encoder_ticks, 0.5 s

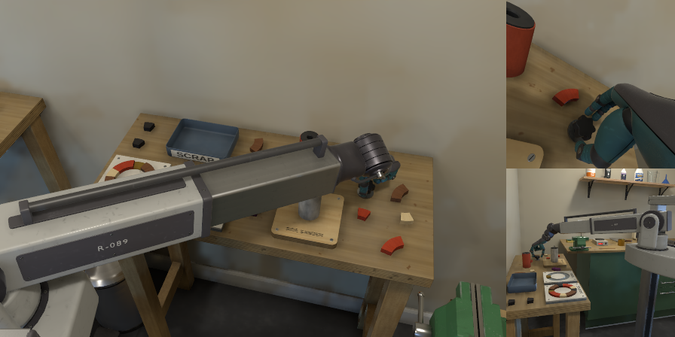R joints 65 82 233 25 -52 -44, 455 -683 33, 1 0 -100, 86 -52 0, 44, tips 15 18 122, 24 77 123, 6 77 123, -8 30 73, -18 31 65. Torso joints 715. Base. Camera -318 -426 883, 70 2 -71, 0 -100 -2
2784,2979,233,2336,1451,1548,44,15,18,122,24,77,123,6,77,123,-8,30,73,-18,31,65,715,0,0,2048

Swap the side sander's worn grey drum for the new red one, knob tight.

2789,3058,204,2332,1361,1542,60,15,10,122,24,85,123,6,85,123,-8,31,78,-18,32,70,715,0,0,2048
